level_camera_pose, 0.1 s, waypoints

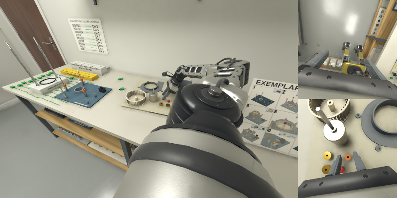R 106 440 602, -47 88 3, 5 0 100, 35. L -304 41 -131, 0 100 0, 41 0 91, 110. Base. Head -66 38. Camera 483, 0 61 79, 100 0 0
R527610400453588503505500600035 L424510217500600500541500591110 B500500500 E500500

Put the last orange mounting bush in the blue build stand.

R527613401453588503505500600035 E504499
